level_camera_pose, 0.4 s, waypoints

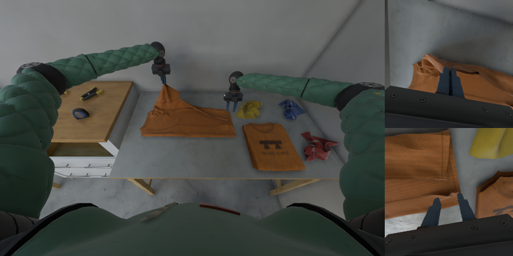R 266 642 633, 0 94 -34, 100 0 0, 36. L -198 527 797, 0 100 8, 100 0 -1, 4. Base. Head 0 53. Camera 1552, 0 80 60, 100 0 0
R567660408500594466600500500036 L451632449500600508600500499004 B500500500 E500500

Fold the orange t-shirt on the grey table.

L451635465500600492600500499005
